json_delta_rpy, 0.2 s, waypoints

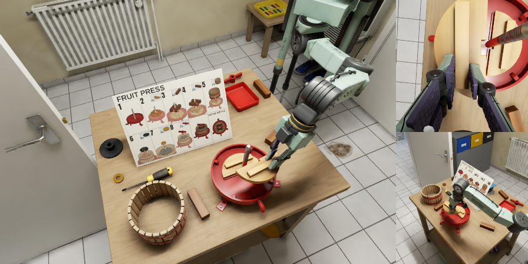R 879 200 210, 31 -12 -94, -38 -93 0, 18. Base. Camera 1299 291 857, -44 -42 -80, -65 76 -4

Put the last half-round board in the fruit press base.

{"arm": {"position": {"x": 7.4, "y": -2.4, "z": -44.0}, "rotation": {"roll": 0.0, "pitch": 0.0, "yaw": -4.0}, "grip": 0.08}, "base": {"forward": 0.0, "left": -0.1, "turn_left": 0.0}}
